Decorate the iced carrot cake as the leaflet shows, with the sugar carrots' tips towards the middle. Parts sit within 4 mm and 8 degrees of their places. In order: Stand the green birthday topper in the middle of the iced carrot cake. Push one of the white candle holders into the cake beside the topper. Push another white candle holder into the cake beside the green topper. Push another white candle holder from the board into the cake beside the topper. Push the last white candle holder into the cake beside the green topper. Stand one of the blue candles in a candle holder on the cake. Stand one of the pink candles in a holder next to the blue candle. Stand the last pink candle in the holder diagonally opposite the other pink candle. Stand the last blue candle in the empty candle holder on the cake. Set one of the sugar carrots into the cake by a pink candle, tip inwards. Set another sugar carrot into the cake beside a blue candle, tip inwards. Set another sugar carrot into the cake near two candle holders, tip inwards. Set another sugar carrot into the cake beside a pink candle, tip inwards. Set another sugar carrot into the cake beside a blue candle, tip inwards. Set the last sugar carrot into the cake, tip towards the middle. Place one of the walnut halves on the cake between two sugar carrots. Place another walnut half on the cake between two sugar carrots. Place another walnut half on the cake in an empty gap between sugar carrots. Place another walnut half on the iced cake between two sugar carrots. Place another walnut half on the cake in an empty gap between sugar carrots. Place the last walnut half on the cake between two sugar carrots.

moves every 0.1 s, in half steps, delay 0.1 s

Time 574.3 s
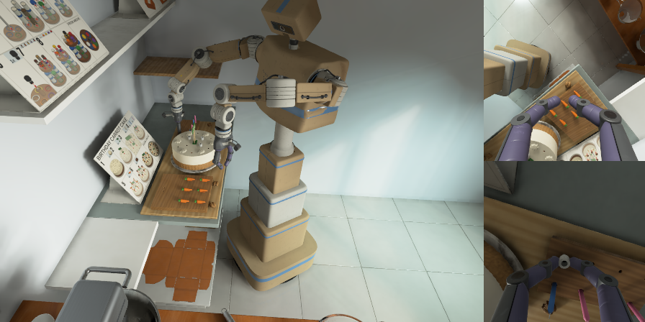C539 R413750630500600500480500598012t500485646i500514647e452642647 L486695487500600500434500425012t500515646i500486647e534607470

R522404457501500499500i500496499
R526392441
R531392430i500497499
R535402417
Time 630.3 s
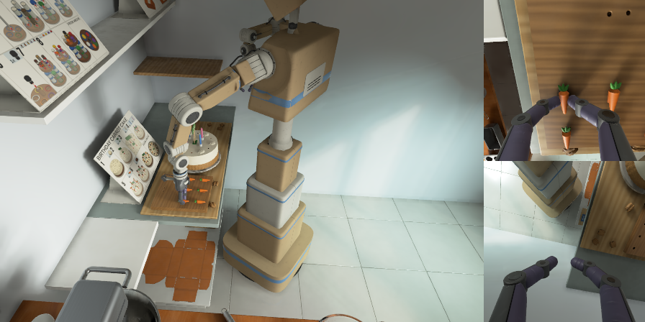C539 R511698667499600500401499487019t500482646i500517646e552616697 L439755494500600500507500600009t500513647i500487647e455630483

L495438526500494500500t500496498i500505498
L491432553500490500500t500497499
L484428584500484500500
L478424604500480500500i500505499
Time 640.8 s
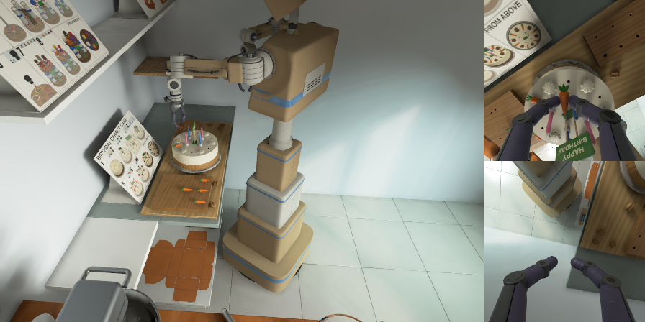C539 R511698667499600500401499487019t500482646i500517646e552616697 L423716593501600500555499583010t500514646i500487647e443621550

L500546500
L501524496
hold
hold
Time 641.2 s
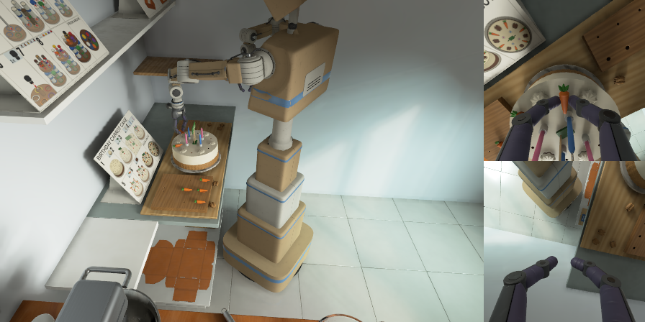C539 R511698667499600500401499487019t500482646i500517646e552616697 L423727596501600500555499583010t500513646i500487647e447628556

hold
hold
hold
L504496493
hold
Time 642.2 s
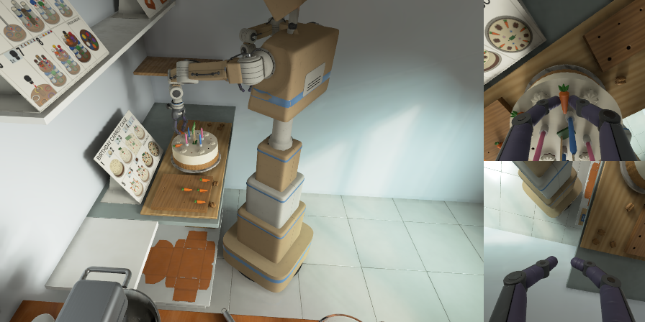C539 R511698667499600500401499487019t500482646i500517646e552616697 L423727595501600500555499583010t500513646i500487647e447628555

L507508496
L506508497
L504508498
L503508497
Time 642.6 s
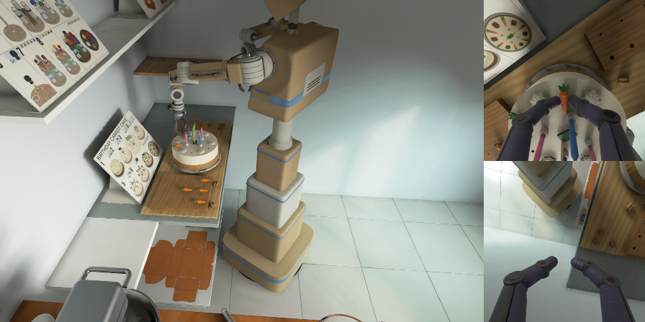C539 R511698667499600500401499487019t500482646i500517646e552616697 L423729595500600499556500583010t500513646i500487647e447629555

L503508497
L504508496
L504508496
L503506497t500499500i500502499
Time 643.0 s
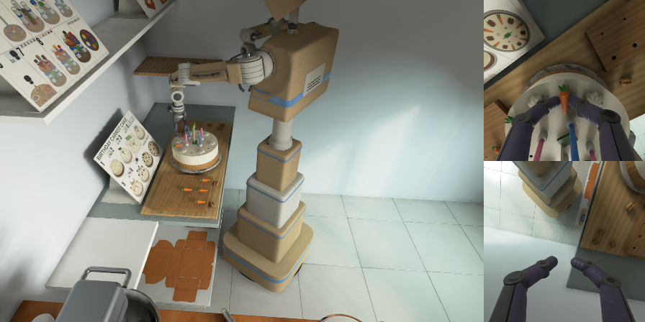C539 R511698667499600500401499487019t500482646i500517646e552616697 L423731595500600500556500583010t500514646i500487647e448631556

Lt500499500i500501500
L506498497t500502500i500498500
L504496496t500504500i500496500
Lt500505500i500495500
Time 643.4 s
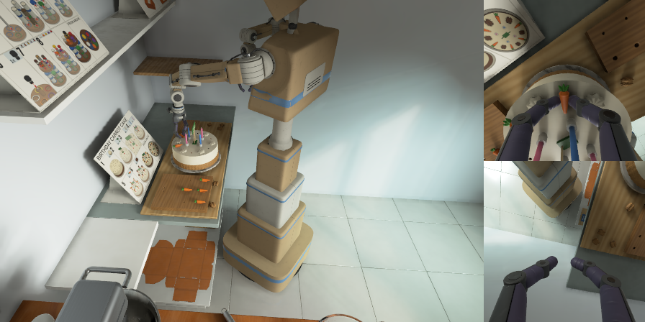C539 R511698667499600500401499487019t500482646i500517646e552616697 L423733595500600500556500583011t500514646i500487647e449632557

L503496497
L504496498
hold
hold
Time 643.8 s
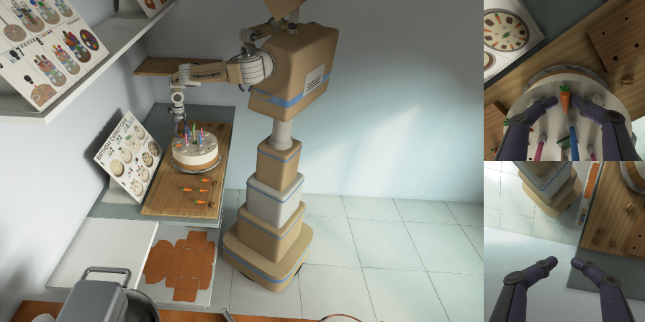C539 R511698667499600500401499487019t500482646i500517646e552616697 L423732595500600500556500583020t500519646i500482647e449632557

L503476497
L498456496t500503500i500497500
L474440486
L451442470501498499500
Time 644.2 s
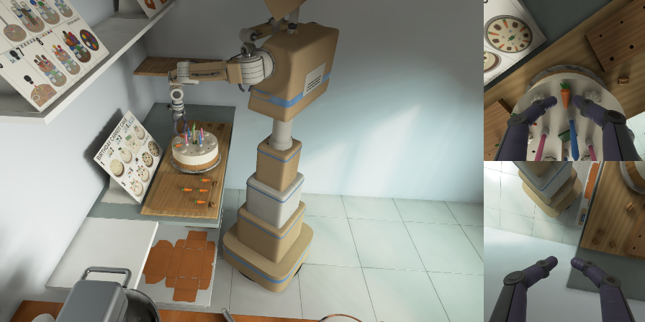C539 R511698667499600500401499487019t500482646i500517646e552616697 L422727595500600500556500583023t500521646i500481647e447629555

L453452433501490499500
L476472397500484500500
L496486371500480500500
L507496368500480500500
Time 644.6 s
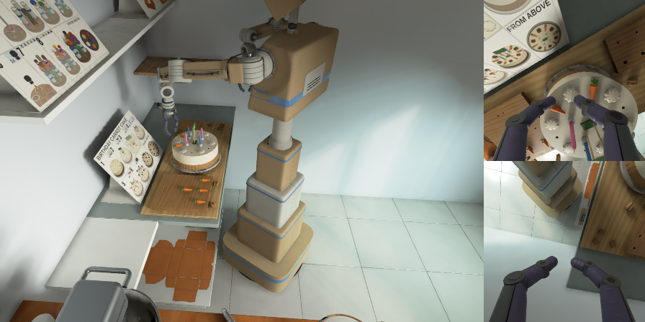C539 R511698667499600500401499487019t500482646i500517646e552616697 L414719576500600500548500588026t500522646i500479647e440622536

L512502368499478499500
L520506369499478499500
L533518379500478500500
L548532386500478500500
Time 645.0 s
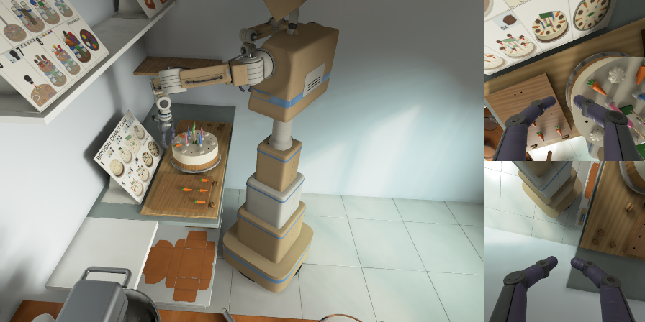C539 R511698667499600500401499487019t500482646i500517646e552616697 L417722549500600500533500594026t500522646i500479647e440621510

L560544397501478499500
L566552402501478499500
L569554405500480500500
L570552406500480500500
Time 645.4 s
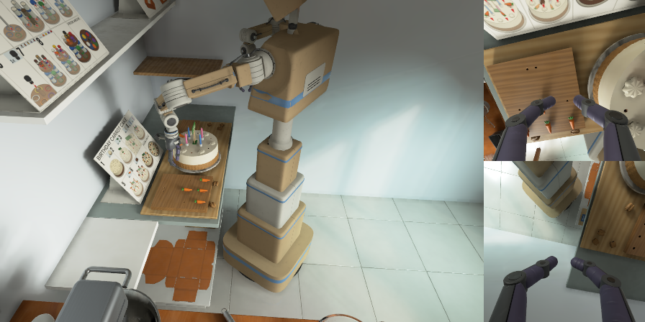C539 R511698667499600500401499487019t500482646i500517646e552616697 L427731531500600501520499598026t500522646i500479647e445624496

L564548415500480500500
L555546425500484500500
L537540452500490500500
L519534477
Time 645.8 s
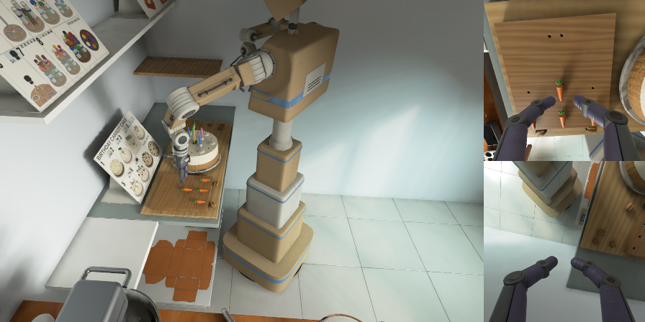C539 R511698667499600500401499487019t500482646i500517646e552616697 L439743513500600500507500600027t500522646i500479647e453627484

L507518496
hold
L503498500
hold
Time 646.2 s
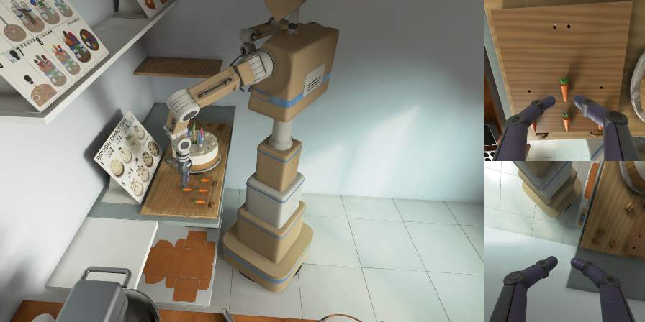C539 R511698667499600500401499487019t500482646i500517646e552616697 L440745513500600500507500600027t500522646i500479647e453628485

L503500500t500498499i500503499
L503516503i500502500
L503534503500498500500t500499500i500501500
L503540503t500496499i500505498
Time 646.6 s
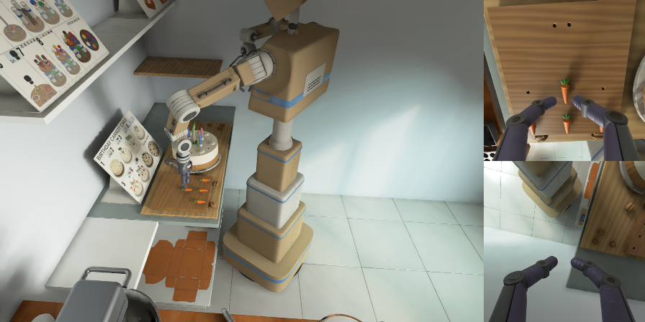C539 R511698667499600500401499487019t500482646i500517646e552616697 L440748513500600500507500600023t500521646i500481647e452630486

L503538503t500498501i500502500
L504522501t500498499i500505498
Lt500501500i500499500
Lt500500501i500499501
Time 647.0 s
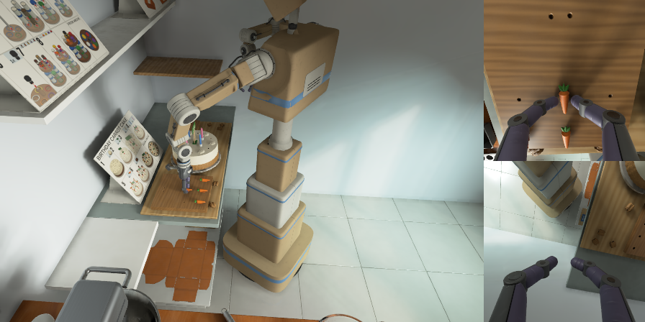C539 R511698667499600500401499487019t500482646i500517646e552616697 L440755513501600500506500600017t500518645i500484645e452635490

Lt500497501i500502501
Lt500496500
Lt500494500i500505500
Lt500494500i500505500
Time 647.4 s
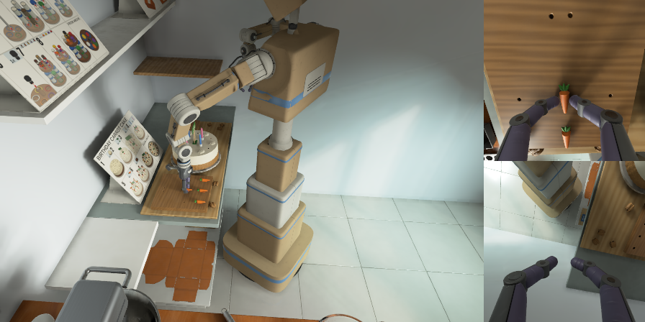C539 R511698667499600500401499487019t500482646i500517646e552616697 L440755513500600500506500600013t500515646i500486646e452635490

Lt500495500i500505500
Lt500498498i500504498
Lt500496497i500507496
hold
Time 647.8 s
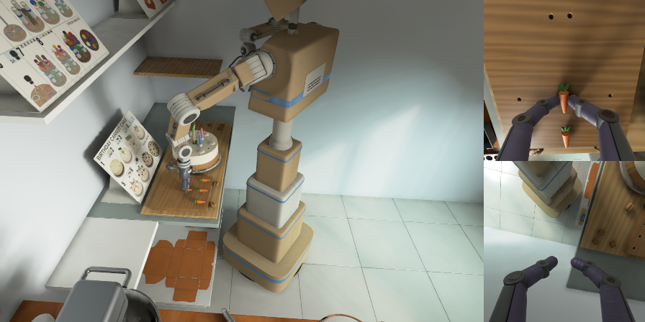C539 R511698667499600500401499487019t500482646i500517646e552616697 L440755513500600500506500600010t500513646i500487647e452635490

Lt500494498i500508497
Li500507498
hold
hold
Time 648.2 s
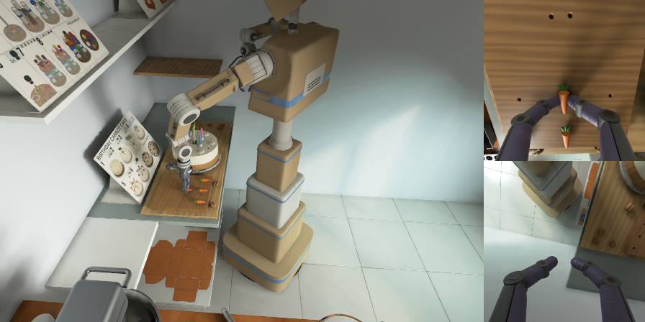C539 R511698667499600500401499487019t500482646i500517646e552616697 L440755513500600500506500600009t500512646i500487646e452635490

hold
L501498501
hold
hold
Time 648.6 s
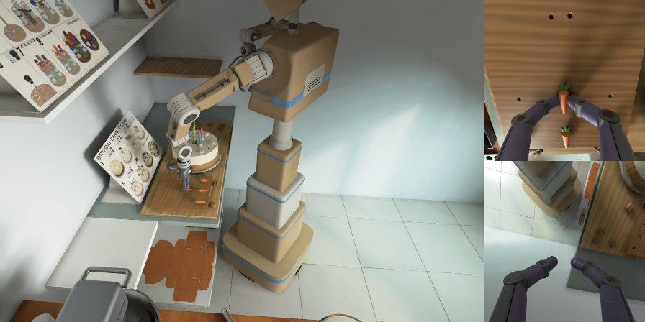C539 R511698667499600500401499487019t500482646i500517646e552616697 L440755513500600500506500600009t500512646i500487646e452635490

L501496501
hold
hold
L503478500t500496499i500507498
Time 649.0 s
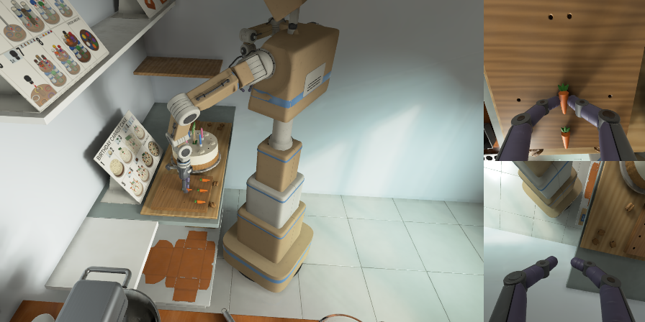C539 R511698667499600500401499487019t500482646i500517646e552616697 L440755513500600500506500600009t500512646i500487646e452635490

L503458503500498500500i500506498
L503442517500482500500t500497499
L502432535500462500500i500505499e494464492
L504424559500434500500
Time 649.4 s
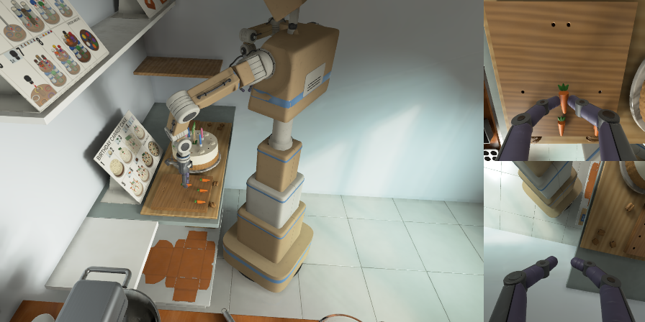C539 R511698667499600500401499487019t500482646i500517646e552616697 L440746516500600500498500600009t500513646i500487647e452631487

L505418579500412500500
L502414590500400500500t500497499i500505498
L501418595499398499500
L502438602499398499500
